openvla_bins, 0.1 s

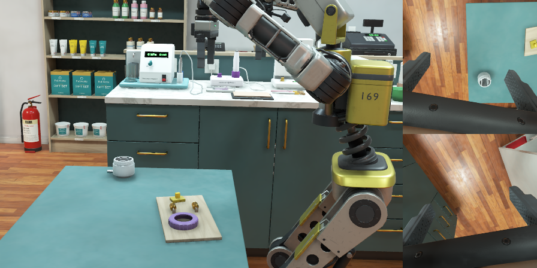R 212 -282 1724, -3 97 25, -26 23 -94, 110. L 14 -215 1442, -3 97 25, -25 24 -94, 110. Base. Camera 493, 3 -97 -25

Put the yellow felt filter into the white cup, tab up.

127 125 137 120 136 139 255 127 133 124 128 119 126 243 128 128 128
